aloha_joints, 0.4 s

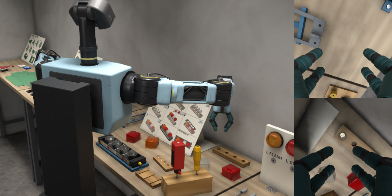R joints 80 50 -89 68 -93 82 -88, 561 -359 1005, -1 0 -100, 28 -96 -1, 30, tips 19 -23 131, 19 23 131, -19 23 131, -19 -23 131. L joints 93 54 -116 86 -86 67 -151, 511 323 965, 0 0 -100, -100 4 0, 66, tips 19 41 130, 19 -42 131, -19 -41 131, -19 41 131. Torso joints 819. Base. Camera -893 -786 1666, 82 47 -33, 49 -87 -1
[1.631, 0.937, -2.032, 1.499, -1.503, 1.161, -2.643, 0.59, 0.019, 0.041, 0.130, 0.019, -0.042, 0.131, -0.019, -0.041, 0.131, -0.019, 0.041, 0.131, 1.396, 0.873, -1.549, 1.191, -1.629, 1.427, -1.529, 0.27, 0.019, -0.023, 0.131, 0.019, 0.023, 0.131, -0.019, 0.023, 0.131, -0.019, -0.023, 0.131, 0.819, 0.000, 0.000, 0.000]

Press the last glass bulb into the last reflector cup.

[1.631, 0.937, -2.032, 1.499, -1.503, 1.161, -2.644, 0.60, 0.019, 0.041, 0.130, 0.019, -0.043, 0.130, -0.019, -0.042, 0.131, -0.019, 0.042, 0.131, 1.315, 0.839, -1.565, 1.136, -1.650, 1.325, -1.540, 0.28, 0.019, -0.023, 0.131, 0.019, 0.024, 0.131, -0.019, 0.024, 0.131, -0.019, -0.024, 0.131, 0.819, 0.000, 0.000, 0.000]
